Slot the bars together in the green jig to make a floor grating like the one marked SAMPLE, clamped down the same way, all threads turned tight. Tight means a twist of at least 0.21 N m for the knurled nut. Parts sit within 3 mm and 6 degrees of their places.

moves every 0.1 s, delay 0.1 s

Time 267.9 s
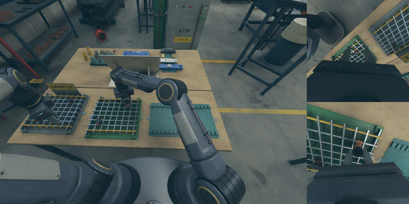C553 R455658370500600500595500532030e517581324 L391618314500600500431500572041e430531252

hold
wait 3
R501505499
R502511499
R502512499
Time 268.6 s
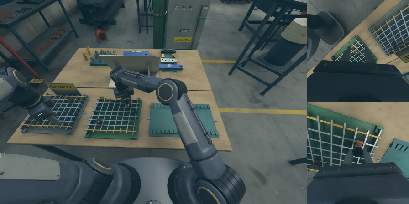C553 R455659370500600500595500533030e517581324 L391618314500600500431500572041e430531252

R501509499
R501508499
R501509499
R501506499
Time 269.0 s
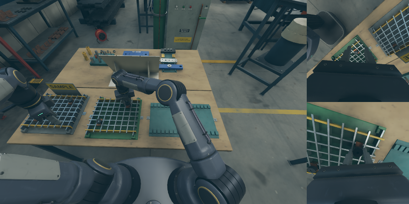C553 R455664370500600500595500533030e517583325 L391618314500600500431500572041e430531252

R501501499501501501500
hold
hold
R501501499500522500500
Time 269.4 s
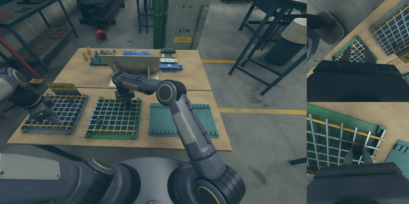C553 R456665370500600501595500532030e517584325 L391618314500600500431500572041e430531252

R501501499500544501500
R501501499500552501500
R501501499500553501500
R501501499500554501500
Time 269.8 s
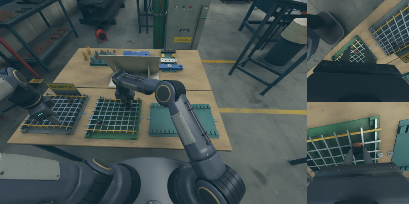C553 R456665370500600501596500472030e515582323 L391618314500600500431500572041e430531252

R501501499500555500500
R501501499500554500500
R501501499500554501500
R501501499500554501500
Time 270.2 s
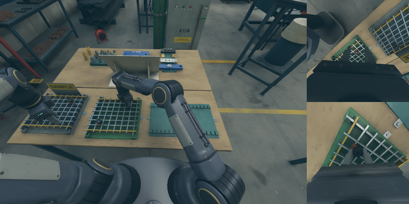C553 R455665370500600501547501412030e512580321 L391618314500600500431500572041e430531252

R502501499500555500500
R502501499500553500500
R502501499500553500500
R502501499500555500500
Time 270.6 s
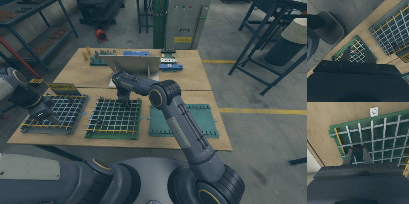C553 R455665370500600501469501405030e509579319 L391618314500600500431500572041e430531252

R501501499500554500500
R501501499500554501500
R501501498500554501500
R501501498500555501500
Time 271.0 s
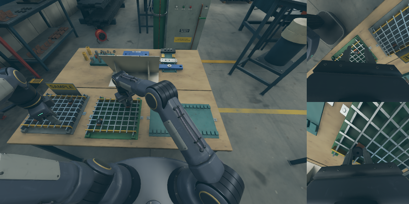C553 R455665370500600501411500455030e506578316 L391618314500600500431500572041e430531252

R501501498499554501500
R501501498500554501500
R501501498500555501500
R501501498500553501500
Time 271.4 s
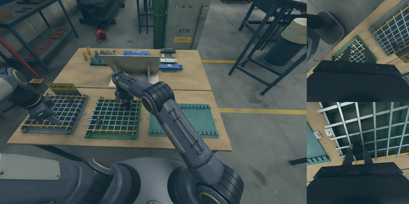C553 R456665370500600501403500524030e503578314 L391618314500600500431500572041e430531252

R501501498500554501500
R501501498500554501500
R501501499500555501500
R501501499500555501500
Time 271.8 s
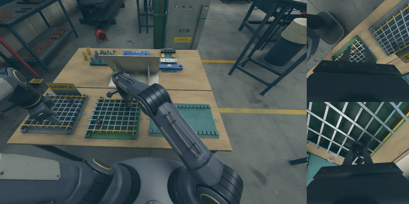C553 R456665370500600500448500586030e500578311 L391618314500600500431500572041e430531252

R501501499500554500500
R501501499500555500500 L501499499
R500501499500549501500
R500501499500532500500
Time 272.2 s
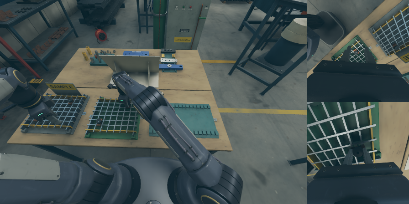C553 R456665370500600500535500594030e496579308 L391618314500600500431500572041e430531252

R501501499500512500500
hold
hold
R501501499500501500511
hold
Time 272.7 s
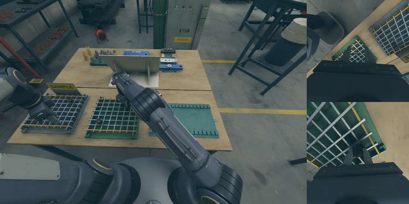C553 R456665370500600500552500586030e496579308 L391618314500600500431500572041e430531252

hold
hold
hold
hold
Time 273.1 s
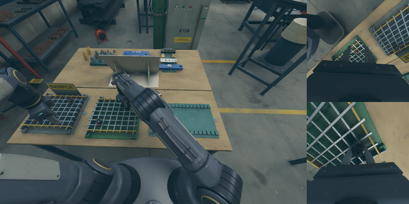C553 R456666370500600500552500585041e495579308 L391618314500600500431500572041e430531252

R500498499500488501500
R500499499500467500500
R501499499501453500500
R501499499500448500500
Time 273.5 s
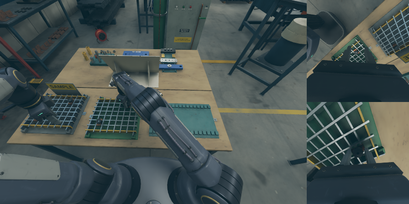C553 R456666370500600500523500597041e497579309 L391618314500600500431500572041e430531252

R501499499500447500500
R501499499500448500500
R501498499500447500500
R502499499500448500500
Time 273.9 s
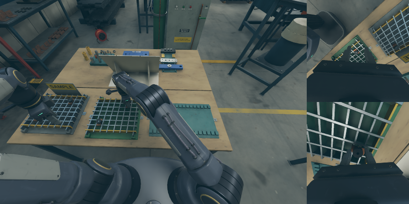C553 R455666370500600500447500585041e501578312 L391618314500600500431500572041e430531252

R501499499500448500500
R501499499500447500500
R501499499501448500500
R501499499501447500500
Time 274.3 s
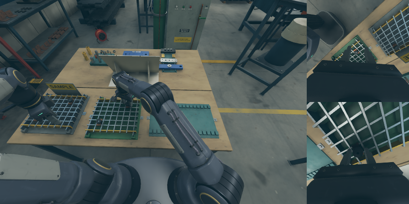C553 R456666370500600500405500533041e503578314 L391618314500600500431500572041e430531252

R501499499500448500500
R501499499500448500500
R501499499500447499500
R501499499500447499500
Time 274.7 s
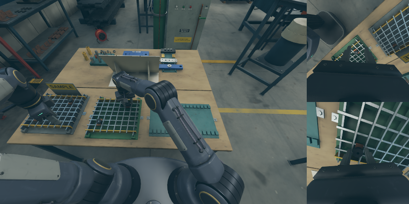C553 R456666370499600500410500457041e507578317 L391618314500600500431500572041e430531252

R500499499500447500500
R501499499500448500500
R501499499500447500500
R501499499500448500500
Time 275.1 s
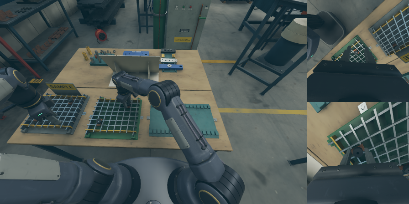C553 R456666370500600500477500403041e510580320 L391618314500600500431500572041e430531252

R501499499501448500500
R501499499501448500500
R501499499500448500500
R501500499500447500500
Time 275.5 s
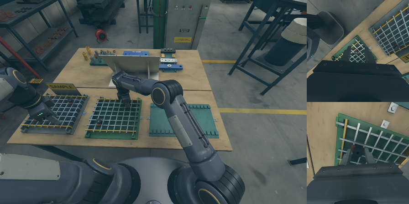C553 R456666370500600501552501415041e513581322 L391618314500600500431500572041e430531252

R501499499500446500500
R501499499500447500500
R501499499501448500500
R501499499501448500500
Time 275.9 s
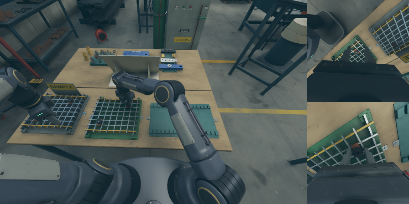C553 R456665370500600500595500468041e515582324 L391618314500600500431500572041e430531252

R501499499500459500500
R500500499500480500500
hold
hold
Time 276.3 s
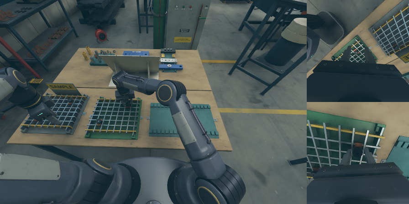C553 R456666370500600501597500524041e517584325 L391618314500600500431500572041e430531252

R501499499500501500460
hold
hold
hold
hold
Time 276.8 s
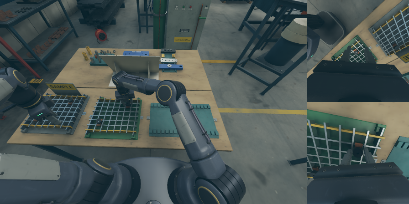C553 R456666370500600500597500523031e516584325 L391618314500600500431500572041e430531252

hold
R501499499500512500500
R501499499500533500500
R501499499500548501500
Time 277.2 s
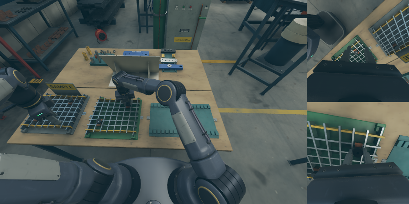C553 R456666370500600500600500510030e516583325 L391618314500600500431500572041e430531252

R501499499500554501500
R501499499500555500500
R501499499500555500500
R501499499500555501500
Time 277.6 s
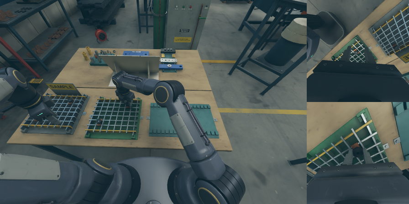C553 R456666370500600500583500444030e514582323 L391618314500600500431500572041e430531252

R501499499500554501500
R501499499500553500500
R501499499500554500500
R501499499500554500500
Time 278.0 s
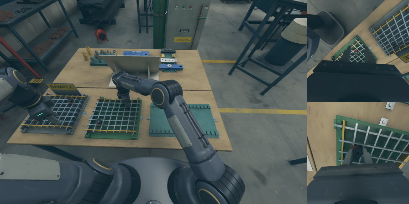C553 R456666370500600500506500400030e510580320 L391618314500600500431500572041e430531252

R501499499500554500500
R501499499500555500500
R501499499500554500500
R501499499500554501500
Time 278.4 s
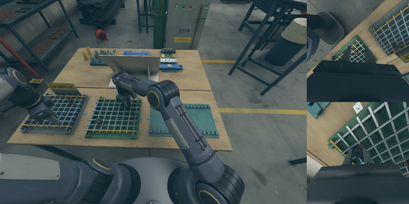C553 R456666370500600500432500427030e507579317 L391618314500600500431500572041e430531252

R501499499500554501500
R501499499500555500500
R501499499500553500500
R501499499500554501500
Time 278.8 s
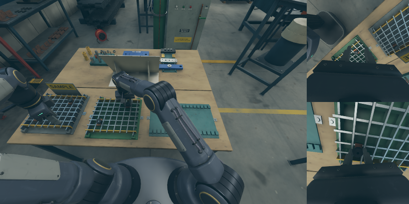C553 R456666370500600500401500489030e505578315 L391618314500600500431500572041e430531252

R501499499500555501500
R501499499500555500500
R501499499500555500500
R501499499501555500500
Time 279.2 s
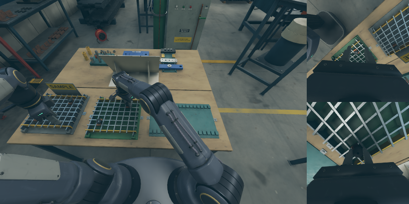C553 R456666370500600500430500572030e501578312 L391618314500600500431500572041e430531252

R501499499501554500500
R501499499500555501500
R501499499500554501500
R501499499500555500500
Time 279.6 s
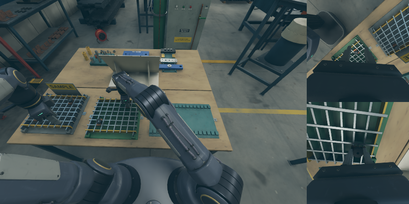C553 R456666370500600500493500600030e498579310 L391618314500600500431500572041e430531252

R501499499500554500500
R501499499500543500500
R501499499500520500500
hold
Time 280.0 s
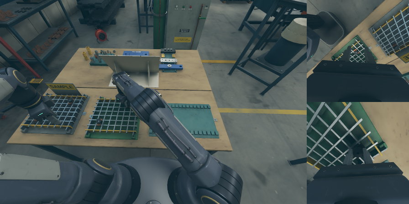C553 R456666370500600500566500576030e495580307 L391618314500600500431500572041e430531252

hold
R501499499500500500511
hold
hold
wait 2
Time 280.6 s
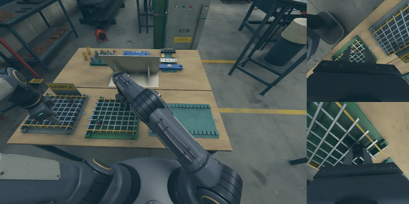C553 R456666370500600500567500575036e495580307 L391618314500600500431500572041e430531252

hold
R501499499500496500500
R501499499500478500500
R501499499500459500500
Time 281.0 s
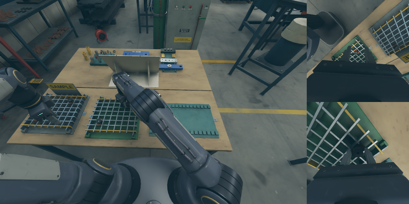C553 R456666370500600500556500583041e496579308 L391618314500600500431500572041e430531252

R501499499500450500500
R501499499501447500500
R501499499500448500500
R501499499500448500500
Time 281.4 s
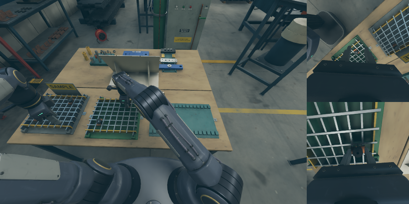C553 R456666370500600501493499600041e498578310 L391618314500600500431500572041e430531252

R501499499500447500500
R501499498500447500500
R501499499500448500500
R501499499500448500500
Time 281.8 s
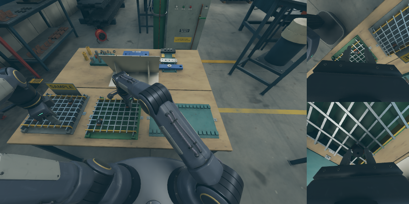C553 R456666370500600500418500558041e502578313 L391618314500600500431500572041e430531252

R501499499500447500500
R501499499500447500500
R501499499500447500500
R501499499501447500500
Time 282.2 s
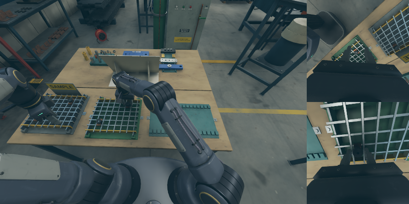C553 R456666370500600500402500482041e506578316 L391618314500600500431500572041e430531252

R501499499501448500500
R501499499500448499500
R501499499500447499500
R501499499500447500500
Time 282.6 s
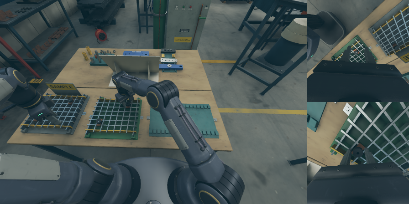C553 R456666370500600500435500424041e508579318 L391618314500600500431500572041e430531252

R501499499500448500500
R500499499500447500500
R501500499500448500500
R501500499500448500500
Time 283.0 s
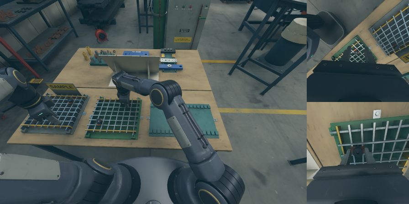C553 R456666370500600500517500402041e512580321 L391618314500600500431500572041e430531252

R501499499501448500500
R501499499501447500500
R501499499500448500500
R501499499500447500500
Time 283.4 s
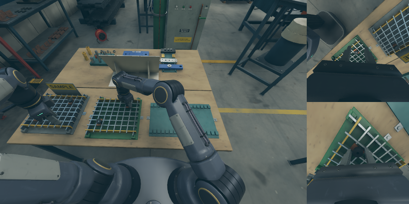C553 R456666370500600500582500443041e514582323 L391618314500600500431500572041e430531252

R500499499500448500500
R500499498500451500500
R501500499500469500500
hold
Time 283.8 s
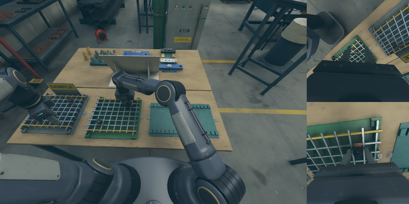C553 R456666370500600500600500502041e516583325 L391618314500600500431500572041e430531252

R501499499
R501499499501500500460
R501499499
hold
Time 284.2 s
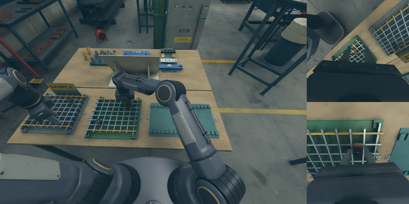C553 R456666370500600501600500506041e516583325 L391618314500600500431500572041e430531252

hold
hold
hold
R501499499500504500500
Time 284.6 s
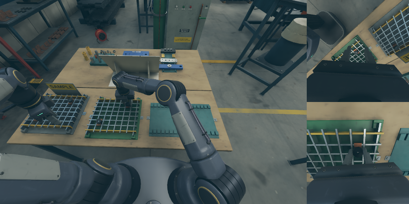C553 R456666370500600501600500506030e516583325 L391618314500600500431500572041e430531252

R501499499500522500500
R501499499500542501500
R501499499500551501500
R501499499500552501500
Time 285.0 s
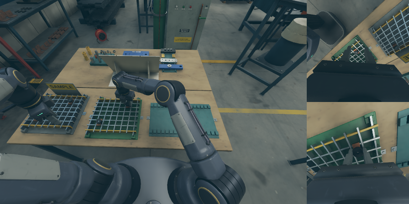C553 R456666370500600501590500456030e515582323 L391618314500600500431500572041e430531252

R501499499500553501500
R501499499500552501500
R501499499500553500500
R501499499500552500500
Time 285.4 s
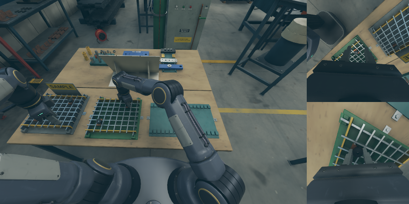C553 R456666370500600500541501409030e513581322 L391618314500600500431500572041e430531252

R501499499500552500500
R501499499500553500500
R501499499500552501500
R501499499500553501500
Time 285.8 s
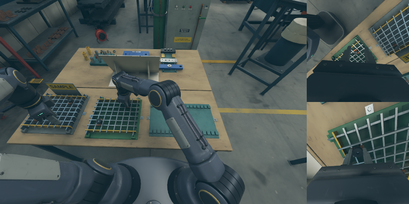C553 R456666370500600500456500410030e509579319 L391618314500600500431500572041e430531252

R501499499500553500500
R501499499500552500500
R501499499500553501500
R501499499500553501500
